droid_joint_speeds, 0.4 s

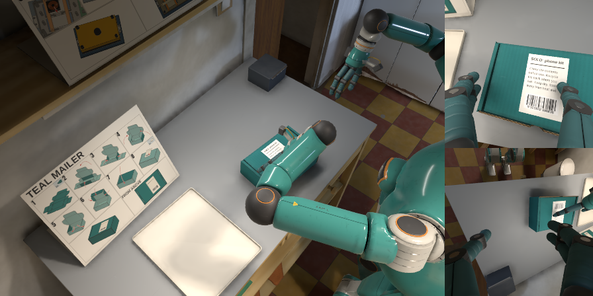R joints 74 73 -30 109 109 -96 -27, 433 -207 1067, 1 37 -93, 10 92 37, 94, tips 0 -56 146, 12 55 147, -12 55 147. L joints 94 47 -73 120 -123 98 0, 483 92 940, 50 14 -85, 2 -99 -15, 126, tips 0 74 145, 12 -73 147, -12 -73 147. Torso joints 456. Base. Camera 120 775 2008, 40 -46 -80, -76 -64 -1

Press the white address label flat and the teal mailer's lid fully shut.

[-0.01, -0.01, -0.01, 0.00, -0.01, 0.01, 0.00, 0.25, 0.000, 0.000, 0.000, 0.000, 0.000, 0.000, 0.000, 0.000, 0.000, 0.16, 0.08, -0.08, 0.31, 0.19, 0.07, 0.28, 0.00, 0.000, 0.000, 0.000, 0.000, 0.000, 0.000, 0.000, 0.000, 0.000, 0.003, 0.000, 0.000, 0.000]
